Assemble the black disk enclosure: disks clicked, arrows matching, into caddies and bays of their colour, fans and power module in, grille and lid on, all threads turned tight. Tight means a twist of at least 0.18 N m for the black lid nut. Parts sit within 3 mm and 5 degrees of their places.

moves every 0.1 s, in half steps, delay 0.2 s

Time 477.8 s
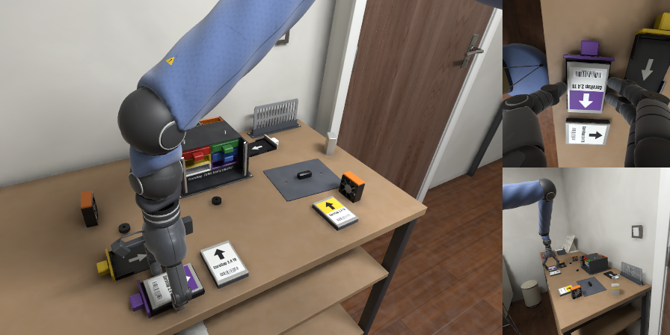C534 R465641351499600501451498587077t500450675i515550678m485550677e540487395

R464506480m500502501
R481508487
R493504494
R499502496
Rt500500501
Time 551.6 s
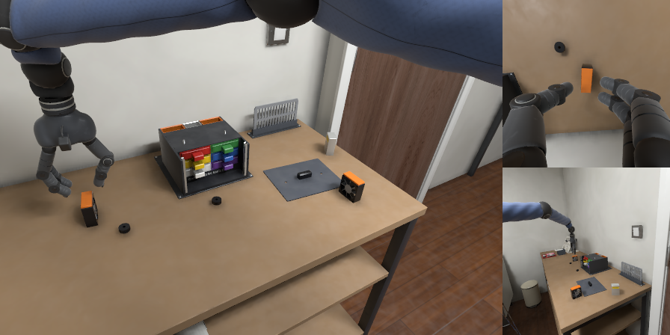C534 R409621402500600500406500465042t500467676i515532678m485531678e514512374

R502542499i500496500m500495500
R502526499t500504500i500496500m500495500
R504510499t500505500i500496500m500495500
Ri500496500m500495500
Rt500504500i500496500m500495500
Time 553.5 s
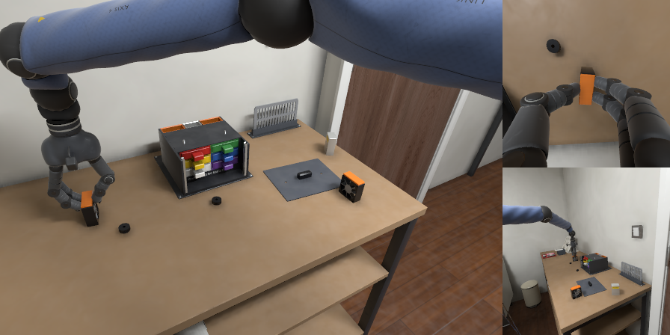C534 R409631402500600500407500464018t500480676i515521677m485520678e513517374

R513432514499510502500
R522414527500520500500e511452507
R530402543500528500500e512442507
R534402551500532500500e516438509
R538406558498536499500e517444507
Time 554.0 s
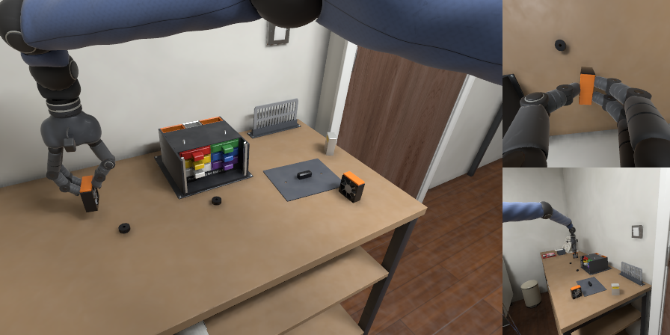C534 R412616406500600501404500473018t500480676i515521677m485520678e518505378

R540410560498538499500e515450504
R544422568501544498500e515462504
R550438577501550498500e515470506
R555462587500556500500e513492514
R558478592500560500500e514508518
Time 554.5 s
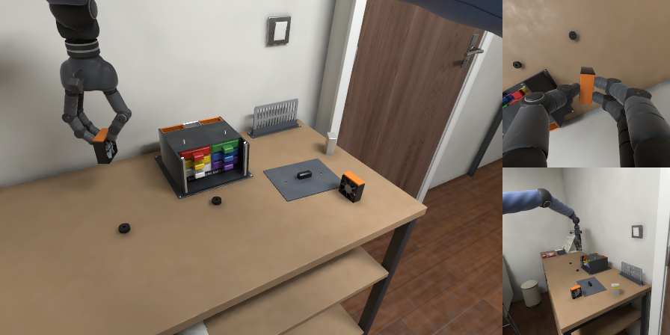C534 R423593425500600500401500514018t500480676i515521677m485520678e525490382

R562494595501560498500e507522514
R560500595501560498500e503526511
R560506595500560500500e499538512
R558510592500560500500e495544509
R554514583501554498500e487544501
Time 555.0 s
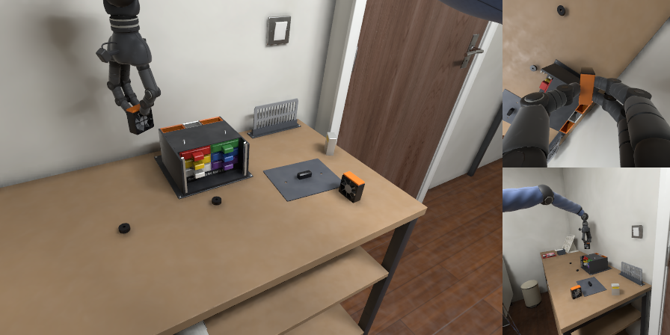C534 R437591449501600500420501559018t500480676i515521677m485520678e531492388

R545514570502546499500e486544498
R529516545502532499500e486542498
R517518521502516499500e485540496
R507510504502506499500e485530494
Re491522495
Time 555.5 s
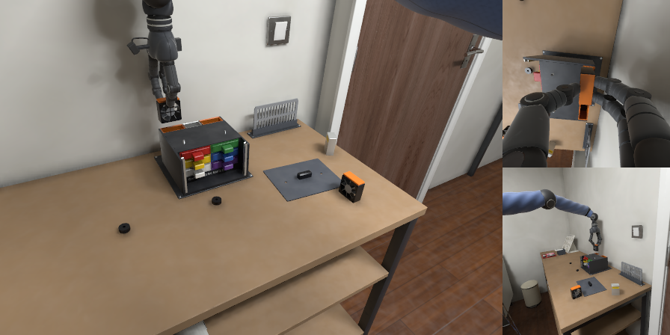C534 R447595468501600499450501586018t500480676i515521677m485520678e530499390

hold
hold
hold
hold
R503500490
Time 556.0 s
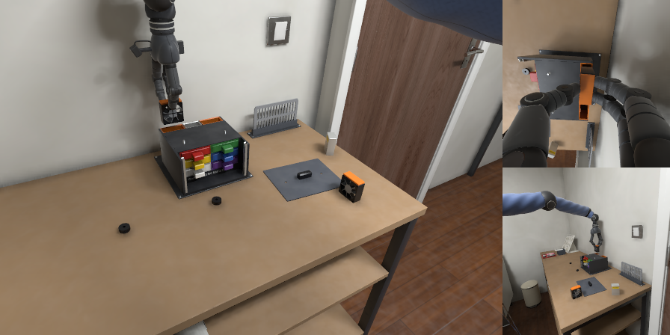C534 R448596468501600500451501587018t500480676i515521677m485520678e530499390

hold
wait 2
R502504494500498500500
R501512496500496500500
R501522496500496500500
R503528495
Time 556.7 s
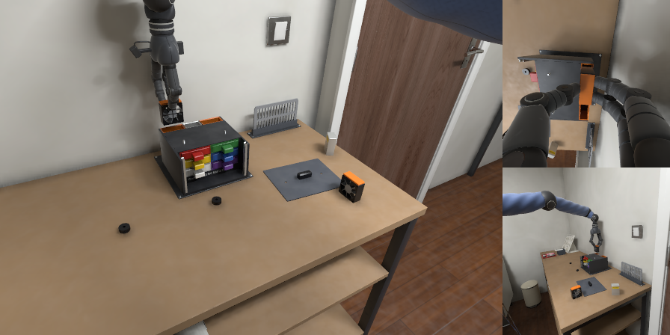C534 R447598468501600500449501586018t500480676i515521677m485520678e530500390

R503534495
R503538495
R504540493
R504540493
R504534493t500532484
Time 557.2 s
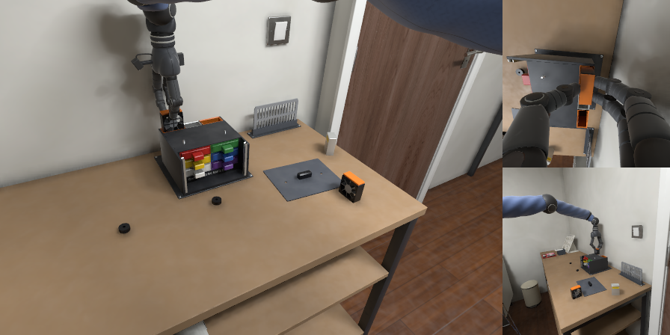C534 R447606468501600500449501586018t500480676i515521677m485520678e530506391

R504536493
R504540493t500533483m500472488
R502546492
R502536492
hold
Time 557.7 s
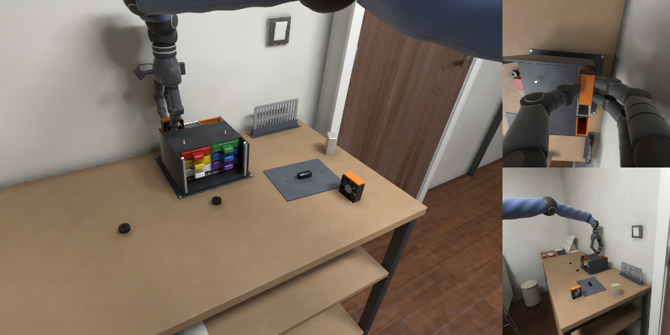C534 R448613468501600500449500586018t500480675i515521677m485520678e530510392

R504518493
hold
hold
R502508492t500517493i500487496m500485495
R502498492t500501500i500499500m500499500
R502496492t500499500i500501500m500501500
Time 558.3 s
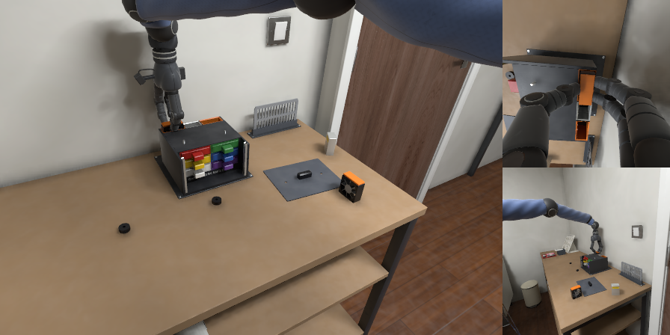C534 R448613468501600500449500586019t500479675i515521677m485520678e530510392

R504494493t500498500i500503500m500503500
R504480493500498500500t500497500i500504500m500504500
R506466491t500492500i500508500m500509500
R520454489500494500500t500490500i500509500m500511500
R540456484500488500500i500507501m500508500
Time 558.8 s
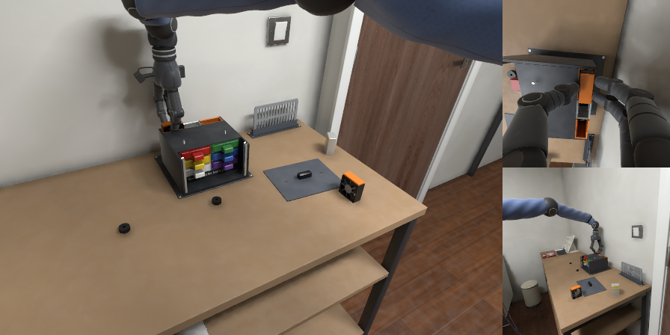C534 R448609467501600500448501585033t500472676i515527677m485527678e531507392

R563466482500482500500t500495501i500504501e589432555
R577480477500476500500e601436556
R588488472498470499500i500501500e606442551
R598488468498466499500
R604488466498464499500
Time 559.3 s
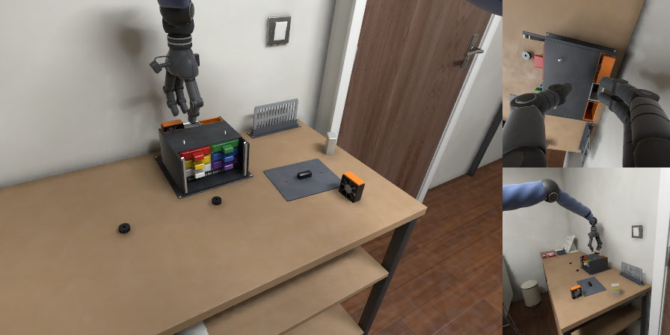C534 R464603463501600501433500574045t500465677i515533678m485533678e556487406

R606488466498462499500e621476545
R608490469498462499500e616486539
R608494469498462499500e610482529
R608494467498462499500e603474519
R608496467498462499500e602478515
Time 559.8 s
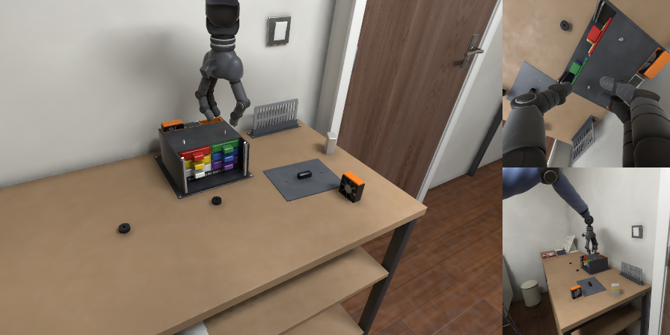C534 R494601454500600501410499544046t500465677i515533678m485533678e590477417

R608496469498462499500e608504521
R608498469499462498500e607512518
R610502469499462498500e601502508
R608504469499462498500e598490499
R606508466498462499500e600514504
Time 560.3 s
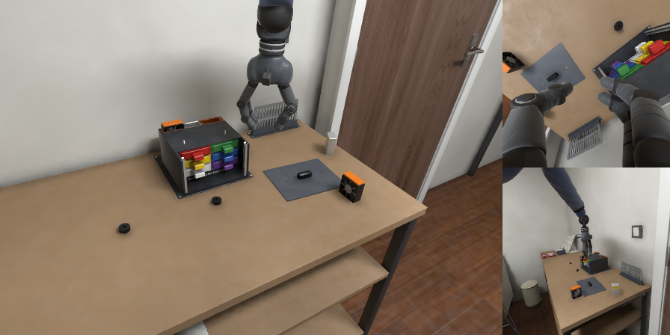C534 R520601447499600501401499514046t500465677i515533678m485533678e620473420

R604514468498462499500e608536508
R605526470499464498500e598536504
R601534471499466498500e592522496
R597538470498466499500e594540496
R597542470501466498500e598558497
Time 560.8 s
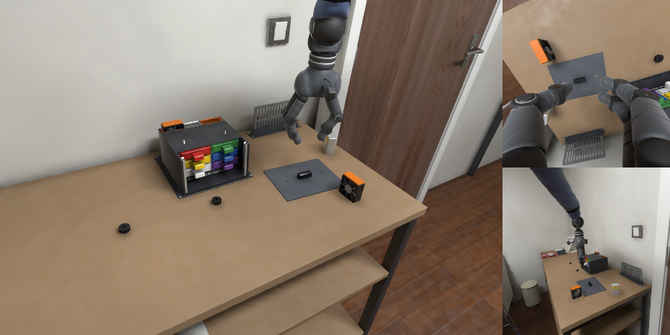C534 R550607439499600500403499478046t500465677i515533678m485533678e647478420

R597546472501466498500
R590544472501468498500
R575534476498474499500
R552522483498482499500
R528512489501490498500
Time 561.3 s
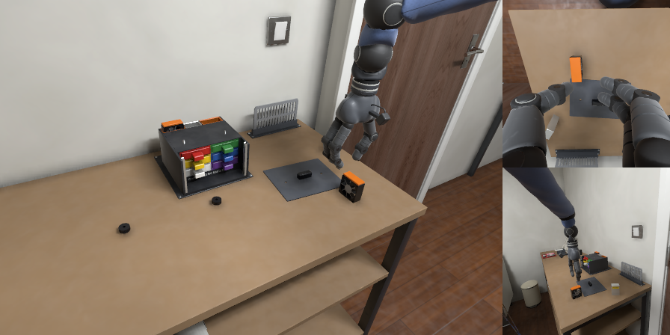C534 R572618433499600500412499453046t500465677i515533678m485533678e671488417

R510504494501496498500
hold
hold
hold
hold
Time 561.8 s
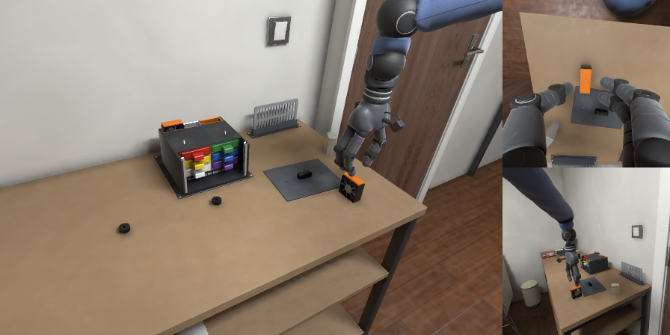C534 R576620432500600499414500449046t500465677i515533678m485533678e674490416

R498496499
R496496501
R496496499
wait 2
R501506498t500506500i500495500m500495500
R502518499e509528505
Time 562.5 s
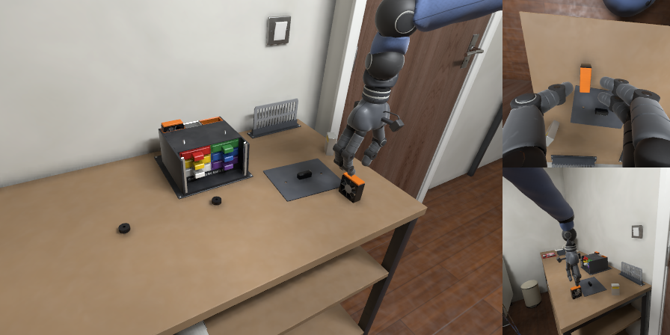C534 R575619432500600499414500449046t500465677i515533678m485533678e673490416

R502536499t500506500i500495500m500495500e508548508
R502546499t500506500i500495500m500495500
R501542498502500501500t500506500i500495500m500495500
R499526496t500506500i500495500m500495500
R499510496t500506500i500495500m500495500
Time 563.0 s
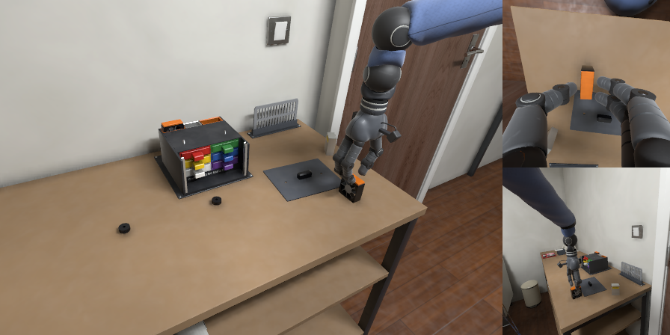C534 R576629433500600499414500449029t500474677i515526678m485526678e673498418

Rt500506500i500495500m500495500
Rt500501500i500499500m500499500
Rt500513494i500490496m500490496
Rt500526487i500480492m500480492
Rt500535481i500473488m500473488
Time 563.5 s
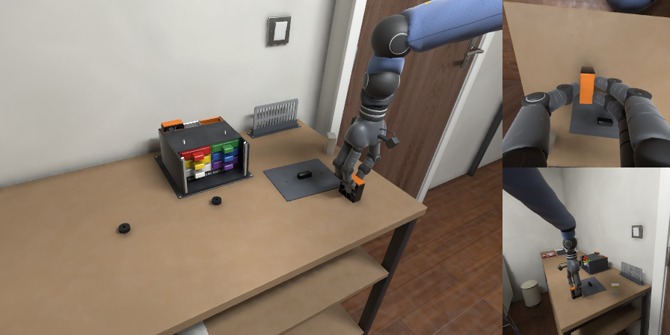C534 R576631432500600500414500449021t500479677i515522678m485522678e674499418

hold
Ri500473488m500472488
R501494496
R499480498
R496462499500502500500
R480440507500508500500
